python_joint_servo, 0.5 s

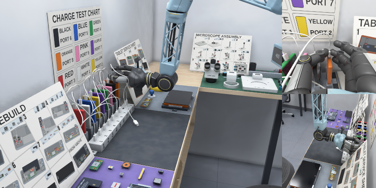R joints 3 66 -10 109 10 -80 99, 873 -197 180, 95 -31 -5, -31 -95 -2, 0, tips 0 -11 173, 30 22 178, 0 12 176, -30 23 178. Torso joints 598. Base. Camera 640 1054 574, 7 -93 -36, -100 -8 1
arm.servo_j([0.050, 1.146, -0.173, 1.905, 0.182, -1.397, 1.724])
arm.gripper.move(0.000)
arm.move_thumb(0.000, -0.011, 0.173)
arm.move_index(0.030, 0.022, 0.178)
arm.move_middle(0.000, 0.012, 0.176)
arm.move_ring(-0.030, 0.023, 0.178)
torso.move(0.598)
base.move(0.000, 0.000, 0.000)

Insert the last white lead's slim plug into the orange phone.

arm.servo_j([0.052, 1.152, -0.172, 1.894, 0.181, -1.392, 1.723])
arm.move_thumb(0.000, 0.008, 0.164)
arm.move_middle(0.000, -0.020, 0.157)
